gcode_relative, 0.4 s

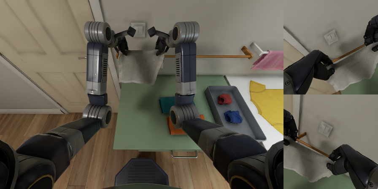R 636 -84 1183, 17 21 -96, 99 0 17, 2, tips 16 40 123, 21 57 125, 4 57 125, -12 55 121, -27 55 109. L 636 84 1183, 16 -21 -96, -99 0 -17, 2, tips 15 -40 123, 21 -58 125, 4 -57 125, -13 -54 120, -27 -54 109. Base. Head 0 55. Camera 107 0 1559, 57 0 -82, 0 -100 0

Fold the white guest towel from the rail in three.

T1 G91 G1 X-25.0 Y-0.2 Z-19.4 A0.1 B2.0 C-0.1 S0.0
T1 M100 (thumb) 0.1 1.0 -0.7
T1 M100 (ring) 0.0 -1.0 0.0
T2 G91 G1 X-25.0 Y-0.2 Z-19.7 A-0.1 B1.9 C-0.4 S0.0
